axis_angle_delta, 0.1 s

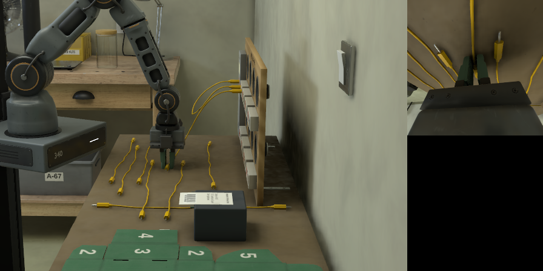R 406 158 12, 0 0 -100, 93 37 0, 12. Base. Camera 1282 -1488 568, -41 88 -25, 91 42 1

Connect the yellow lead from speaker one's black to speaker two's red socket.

position: 0.1 0.0 -0.2; rotation: 0.63 -0.77 -0.10 0.3; gripper: 0.0
